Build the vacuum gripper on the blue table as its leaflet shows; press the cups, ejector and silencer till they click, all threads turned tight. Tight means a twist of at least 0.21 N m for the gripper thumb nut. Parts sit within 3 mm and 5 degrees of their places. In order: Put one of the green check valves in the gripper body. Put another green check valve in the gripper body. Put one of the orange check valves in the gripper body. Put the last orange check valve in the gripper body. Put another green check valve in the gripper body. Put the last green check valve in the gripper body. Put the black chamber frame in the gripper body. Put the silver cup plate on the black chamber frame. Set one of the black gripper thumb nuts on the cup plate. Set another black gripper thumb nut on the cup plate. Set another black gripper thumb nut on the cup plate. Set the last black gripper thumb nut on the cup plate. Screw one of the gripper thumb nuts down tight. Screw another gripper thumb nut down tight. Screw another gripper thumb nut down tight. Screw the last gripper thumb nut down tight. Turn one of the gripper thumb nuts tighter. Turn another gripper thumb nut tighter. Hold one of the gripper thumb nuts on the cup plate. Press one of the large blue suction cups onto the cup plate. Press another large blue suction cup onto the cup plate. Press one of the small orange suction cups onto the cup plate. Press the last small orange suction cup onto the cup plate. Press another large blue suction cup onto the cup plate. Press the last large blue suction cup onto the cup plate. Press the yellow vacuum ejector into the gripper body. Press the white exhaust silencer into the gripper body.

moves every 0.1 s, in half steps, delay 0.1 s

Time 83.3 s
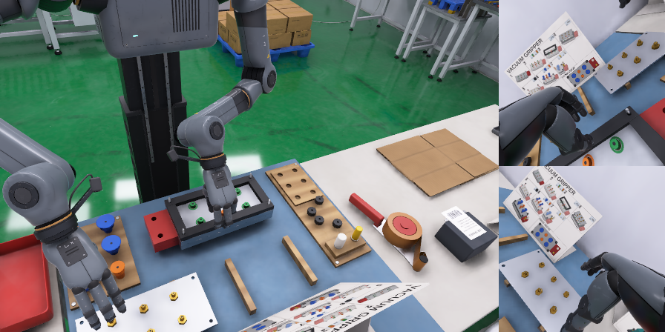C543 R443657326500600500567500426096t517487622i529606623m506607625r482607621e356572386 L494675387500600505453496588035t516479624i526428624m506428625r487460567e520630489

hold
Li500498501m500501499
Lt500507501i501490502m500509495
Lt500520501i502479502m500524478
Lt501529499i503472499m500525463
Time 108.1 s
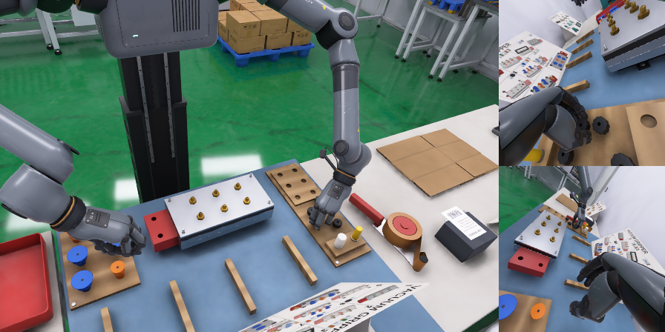C543 R445659349500600500599500513038t517519623i526574625m506575624r487540567e358563383 L570697408500600500554500584020t517471623i525435624m506434625r487460563e570585487

L496426499i500506498m500509497r500500497
L484400500
L452398501500496500500t501487496r500500497
L424416501500494500500t501484495i499507498m500509496r500499497e513412513
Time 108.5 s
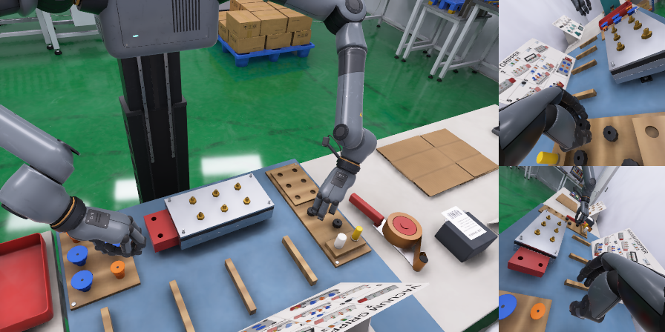C543 R445659349500600500599500513038t517519623i526574625m506575624r487540567e358563383 L568680408500600500554500584019t517471623i525436624m506435625r487460560e574570492

L416448499500492500500t502482494i499508498m500510496e508434494
L422476498501492502500e502476500
L424490499501494502500r500499499e497518520
L424492499500494502500e493546539
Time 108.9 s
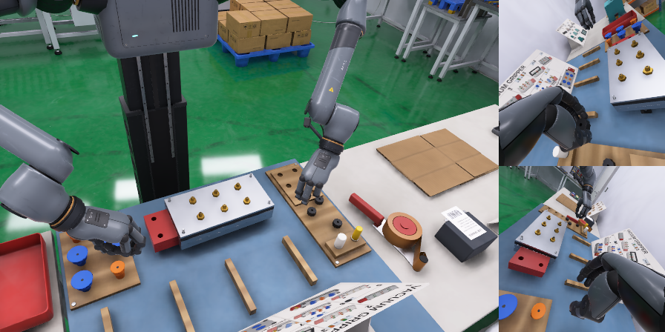C543 R445659349500600500599500513038t517519623i526574625m506575624r487540567e358563383 L551670408500600501549499587019t517471623i525436624m506435625r487459557e575563494

L405496501498492501500
L387498500498490500500
L371498497498488500500
L368498494498486500500
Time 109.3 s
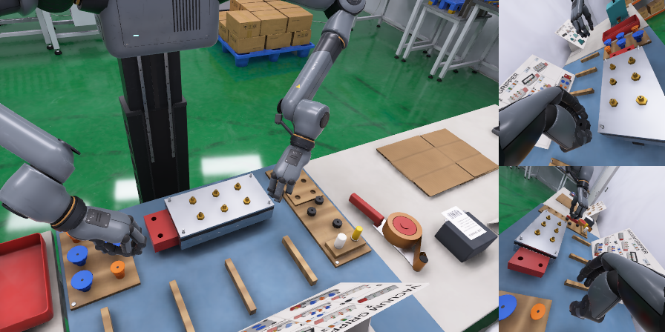C543 R445659350500600500599500513038t517519623i526574625m506575624r487540567e358563383 L529669408500600500544500590019t517470623i525436624m506435625r487458557e571580500

L366500495498486500500
L365500497500486500500e450600486
L365498497500488500500
L365498497498488500500
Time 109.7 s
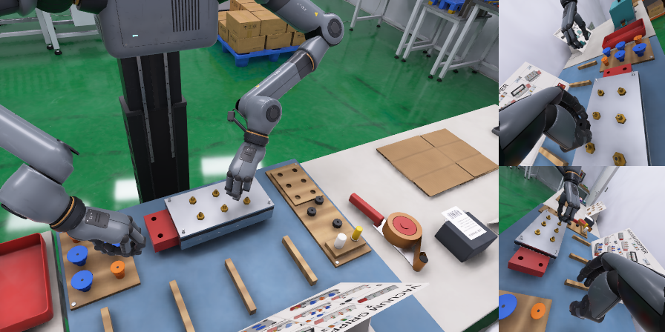C543 R445659349500600500599500513038t517519623i526574625m506575624r487540567e358563383 L500669407500600501534499594019t518470623i525436624m506435625r487458557e560602498

L365502499498488500500
L367502498500488500500e412582463
L385506498500490500500e420562463
L412512498500492500500
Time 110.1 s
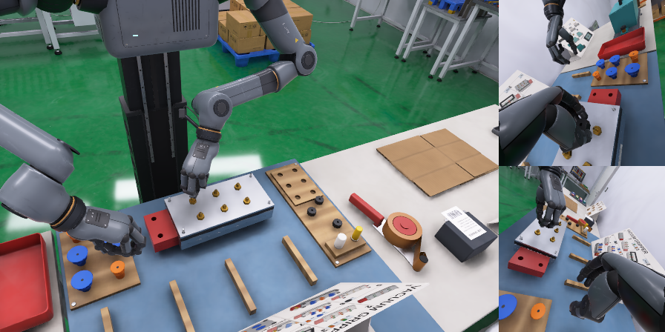C543 R445659350500600500599500513038t517519623i526574625m506575624r487540567e358563383 L472670406500600500525500597019t518470623i525436624m506435625r487458557e542620491

L449516500t500483495r500499500
L477514501
L494510501
hold
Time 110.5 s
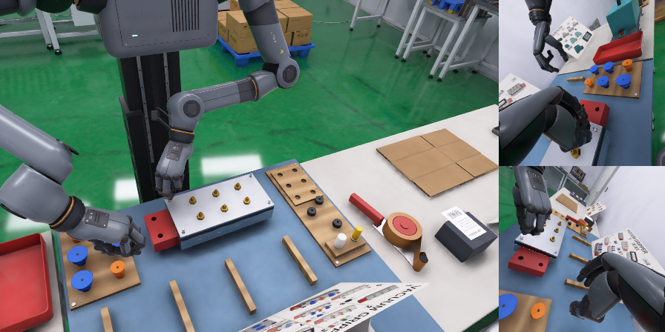C543 R445659349500600500599500513038t517519623i526574625m506575624r487540567e358563383 L462673406501600500523500597019t517471623i525436624m506435625r486457557e535623489

hold
hold
hold
hold
